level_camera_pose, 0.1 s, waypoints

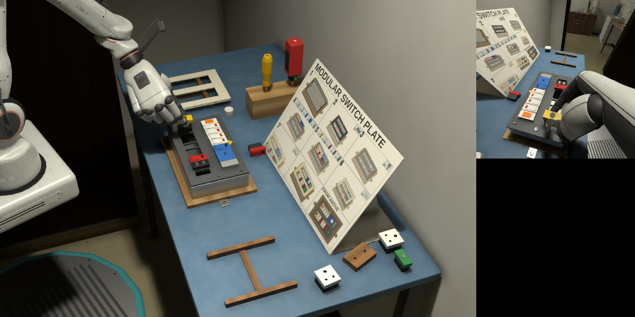R -159 1047 1316, 46 88 14, 26 2 -97, 6, tips 22 47 176, 22 83 178, 10 64 89, -15 61 79, -31 59 72. Base. Camera 1155, 0 67 74, 100 1 0
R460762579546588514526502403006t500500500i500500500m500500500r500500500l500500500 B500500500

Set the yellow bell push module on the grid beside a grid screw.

R460763579547587514529500404000t502517495i503483494l501500501
